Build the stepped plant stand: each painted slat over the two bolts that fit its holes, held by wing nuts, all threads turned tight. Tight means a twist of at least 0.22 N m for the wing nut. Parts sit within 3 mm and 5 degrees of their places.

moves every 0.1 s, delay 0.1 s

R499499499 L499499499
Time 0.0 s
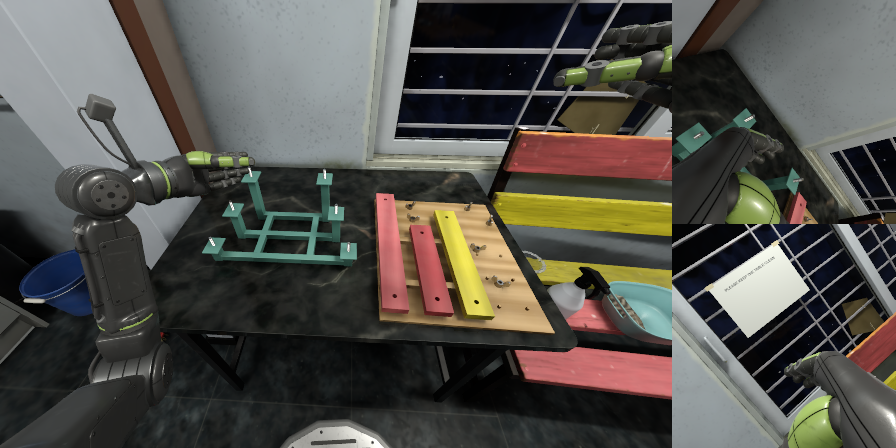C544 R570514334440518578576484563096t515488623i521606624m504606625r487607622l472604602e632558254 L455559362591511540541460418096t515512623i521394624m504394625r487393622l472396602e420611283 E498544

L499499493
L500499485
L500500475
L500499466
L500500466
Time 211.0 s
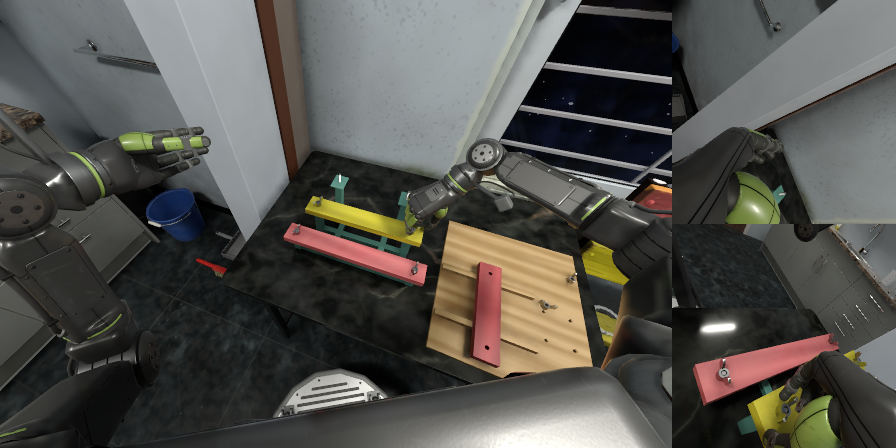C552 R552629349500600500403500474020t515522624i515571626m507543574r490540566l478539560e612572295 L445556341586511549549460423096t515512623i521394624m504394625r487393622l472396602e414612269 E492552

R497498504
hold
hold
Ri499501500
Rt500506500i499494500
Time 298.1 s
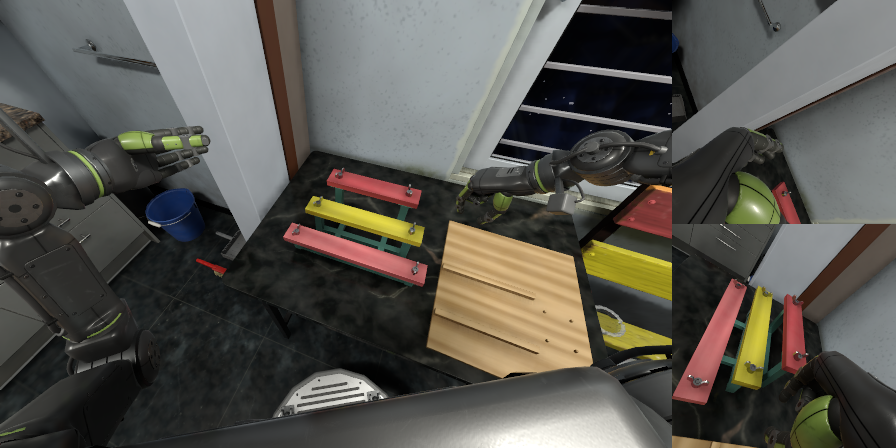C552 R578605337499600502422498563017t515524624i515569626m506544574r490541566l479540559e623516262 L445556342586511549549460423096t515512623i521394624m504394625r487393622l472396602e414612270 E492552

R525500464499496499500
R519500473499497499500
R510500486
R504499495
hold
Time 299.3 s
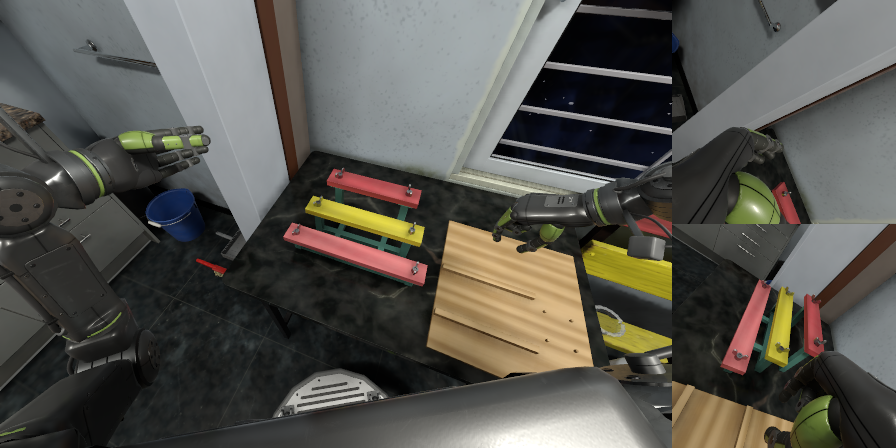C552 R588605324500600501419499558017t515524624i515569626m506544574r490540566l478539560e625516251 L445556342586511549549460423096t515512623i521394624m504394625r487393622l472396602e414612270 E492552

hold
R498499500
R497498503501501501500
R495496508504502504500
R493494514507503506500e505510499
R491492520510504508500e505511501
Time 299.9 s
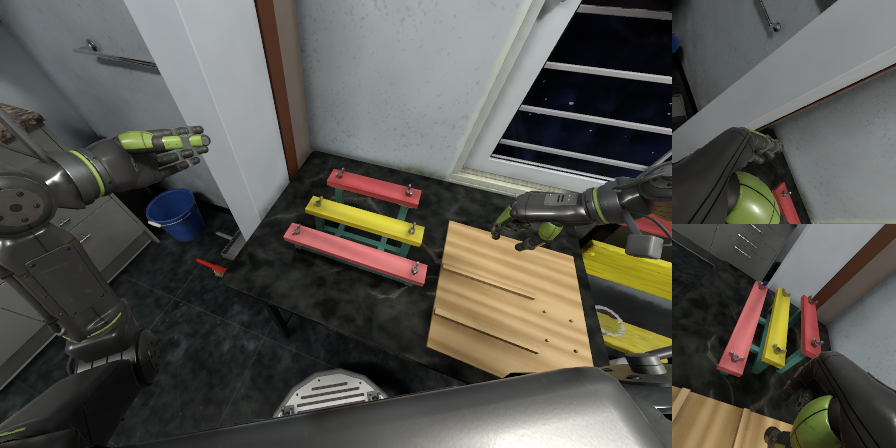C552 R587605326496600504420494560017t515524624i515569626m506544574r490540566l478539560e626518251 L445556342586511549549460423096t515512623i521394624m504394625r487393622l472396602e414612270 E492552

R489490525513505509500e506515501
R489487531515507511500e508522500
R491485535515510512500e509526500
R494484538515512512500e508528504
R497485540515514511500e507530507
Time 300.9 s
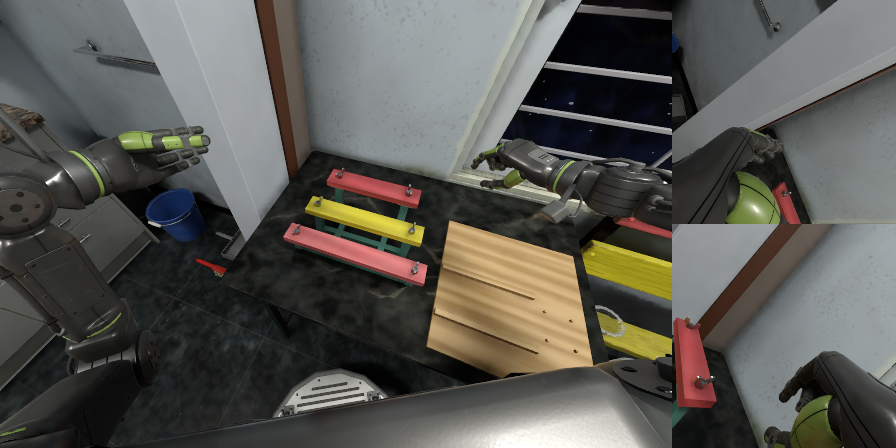C552 R582594366476582552461443572017t515524624i515569626m506544574r490540566l478539560e631547259 L445556342586511549549460423096t515512623i521394624m504394625r487393622l472396602e414612270 E492552

R487509527494511504500
R480513522490507503500
R472515517487503501500e489522532
R467514511484499498500e486516535
R464510506483495494500
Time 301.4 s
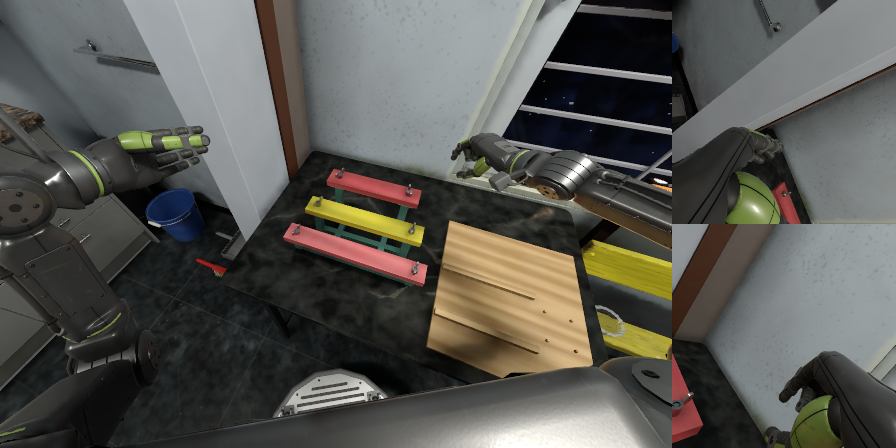C552 R572602378479589540474455586017t515524624i515569626m506544574r490540566l478539560e626560275 L445556342586511549549460423096t515512623i521394624m504394625r487393622l472396602e414612270 E492552

R466506501484493492500
R470500497486492490500
R474496494488490490500e485497527
R477494492489490491500e486493524
R481492492491491492500e486494522
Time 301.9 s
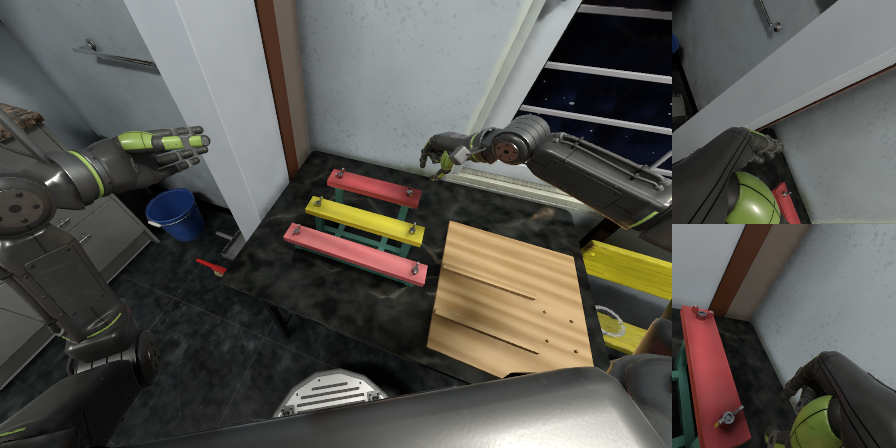C552 R556604376490599512456485588017t515524624i515569626m506544574r490540566l478539560e618562290 L445556341586511549549460423096t515512623i521394624m504394625r487393622l472396602e414612269 E492552

R484493492493492493500e489496516
R488494492494493494500e491495513
R492495494496495496500
R495496496498497498500
hold
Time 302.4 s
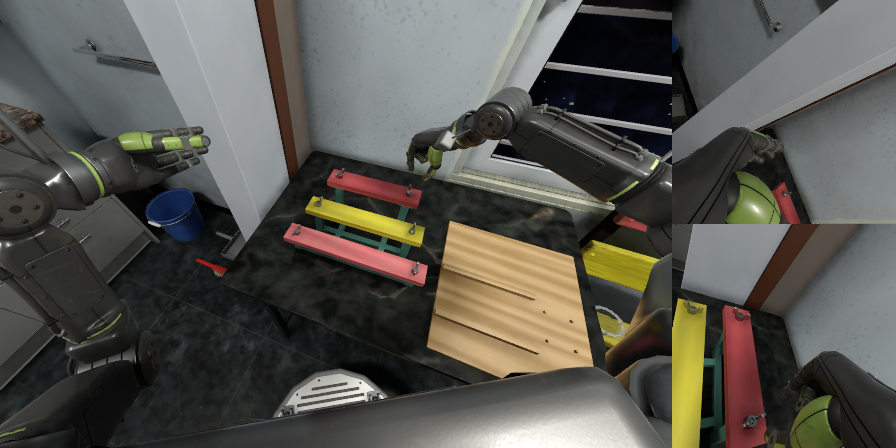C552 R550601373500600500444500583017t515524624i515569626m506544574r490540566l478539560e614560296 L445556341586511549549460423096t515512623i521394624m504394625r487393622l472396602e414612269 E492552

hold
R500501499
R499510499
R498521498
R498527498
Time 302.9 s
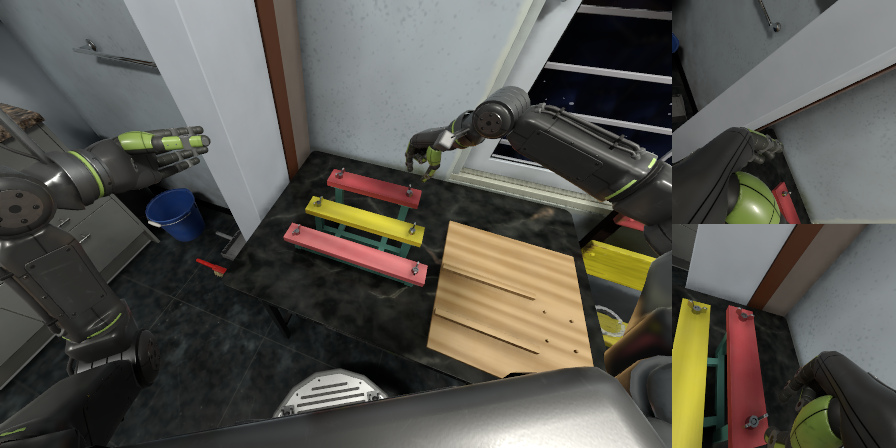C552 R549604372500600500444500583017t515524624i515569626m506544574r490540566l478539560e614561296 L445556341586511549549460423096t515512623i521394624m504394625r487393622l472396602e414612269 E492552

R498526498
R499523499
R499519499
R499511499
R499503499
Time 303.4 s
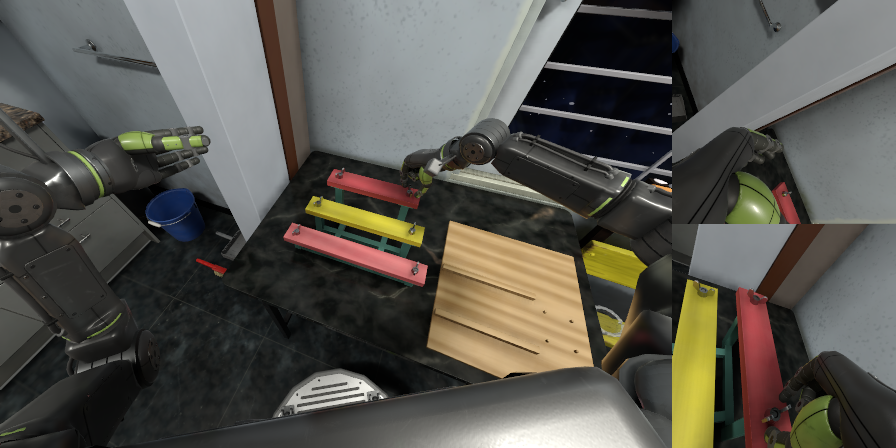C552 R549617372500600500444500583017t515524624i515569626m506544574r490540566l478539560e614565296 L445556341586511549549460423096t515512623i521394624m504394625r487393622l472396602e414612269 E492552

hold
hold
Rt500506500i500493499
Rt500511500
R500498499500501499500i500493500
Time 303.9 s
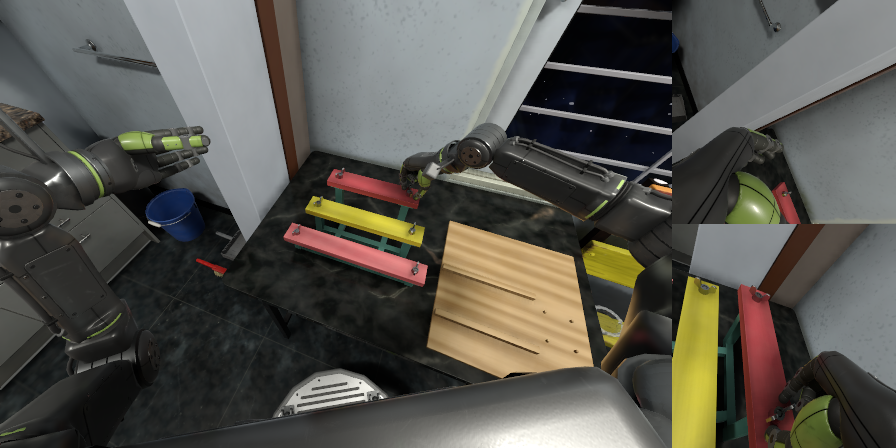C552 R549618372500600500444500583010t515529624i515564625m506544574r490540566l478539560e614565296 L445556341586511549549460423096t515512623i521394624m504394625r487393622l472396602e414612269 E492552

R500498498500503499500t500504500i500495500
R499499498501505500500t500503500i500495500
R499499499501507500500t501503499i501496499
R499499499500511500500t501509497i501492497m500500498r500500498l500501498
R499499498500516500500t502514495i502487495m500500497r500500497l501500497
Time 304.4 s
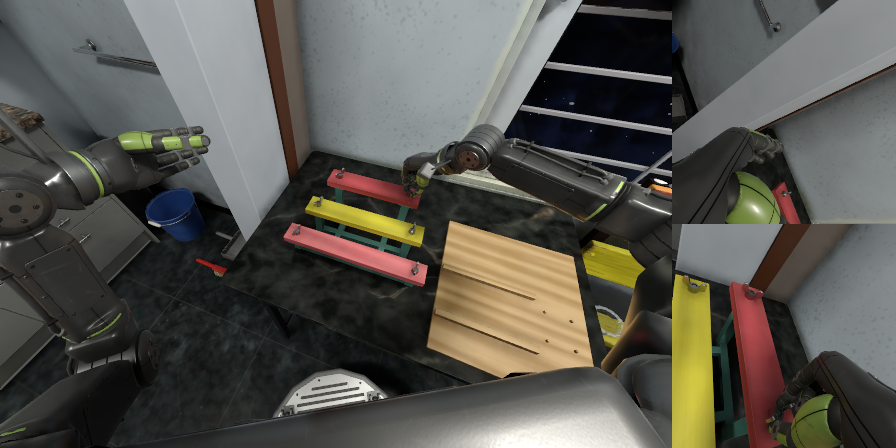C552 R549618372501600500454500589003t514534624i516561626m506544574r490540565l478539559e613566296 L445556341586511549549460423096t515512623i521394624m504394625r487393622l472396602e414612269 E492552

R499499498500521500500l501501497
R500499498500527500500t503514496i502486496m500500497r500500497l501501497
R499499499500537501500t503511497i502488496m500500497r500500497e487504513
R499499499500546501500t503510497i502489496m500500497l500500498
R499499499500550500500t503508498i502490497m500500497r500500497l500500498
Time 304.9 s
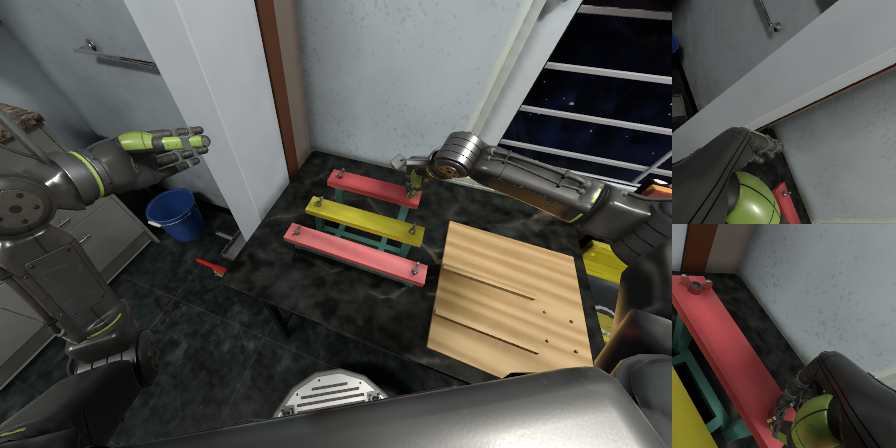C552 R549618372500600500511500599002t514535624i516561625m507544569r490540561l479540555e608568301 L445556341586511549549460423096t515512623i521394624m504394625r487393622l472396602e414612269 E492552

R499499499500550500500t503510497i502489497m500500497l500500498
R499499499500551501500t503512496i501488496m500500497r500501497l500501498e461510527
R500499499500551501500t505514495i501487495m500500497l500501498
R500499499500549500500m500500497
R500500499499547500500t509514496i501487496r499501499l500501499e463491522
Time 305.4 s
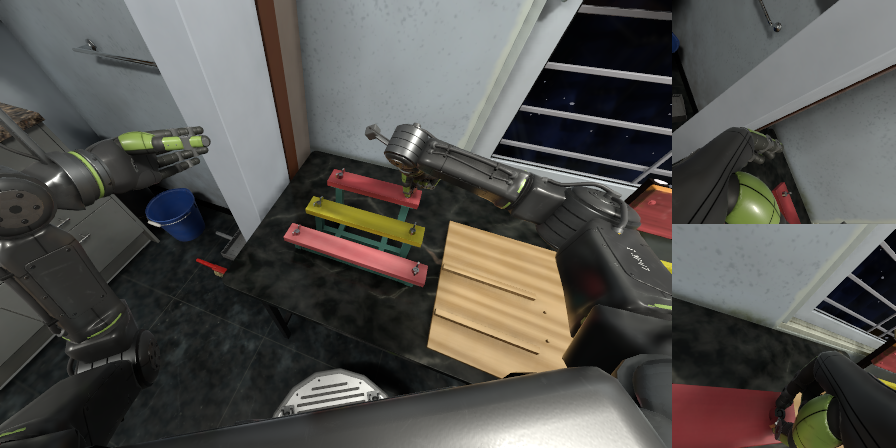C552 R549618372500600501586500552001t509535623i516559625m507544564r490541557l478541552e589574313 L445556341586511549549460423096t515512623i521394624m504394625r487393622l472396602e414612269 E492552

R500499498499541500500t512515496m500501498r499501499l500501499e471471522
R501499498500535500500e477467518
R501499498500528500500t516514496r500501499e481476512
R501498498499521501500e485484508
R500498498499513501500
